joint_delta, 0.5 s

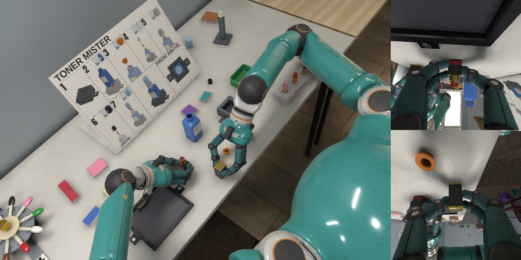R joints 118 53 -58 128 91 -65 -76, 384 83 837, 1 62 -78, -100 1 0, 19, tips 0 -18 144, 12 18 146, -12 17 146. L joints 138 94 -103 115 -35 50 26, 486 142 823, -1 -73 -68, 100 -1 -1, 18, tips 0 16 145, 12 -19 146, -12 -19 146. Torso joints 242. Base. Camera 53 409 1665, 46 -37 -81, -76 -64 -14

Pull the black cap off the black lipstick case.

R506498500496504493500513t500492500i500508500m500509500 L500499500500500500500485t500466480i500527488m500526488 B500500500
